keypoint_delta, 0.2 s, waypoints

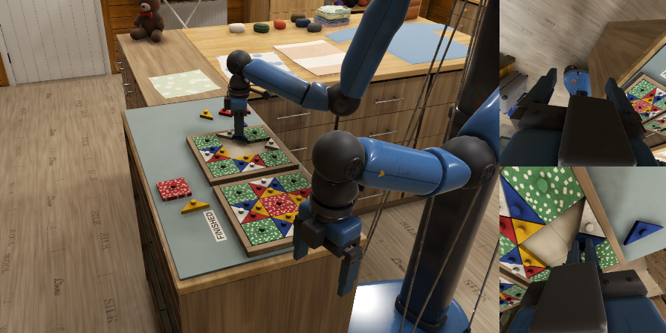R -23 679 1278, 0 100 0, 1 0 100, 12. L 133 558 555, 0 100 0, -62 0 79, 94. Base. Camera 1610, 1 54 84, 100 -2 0

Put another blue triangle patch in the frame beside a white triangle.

R500506501500500515501500491 L500500500 B500499500
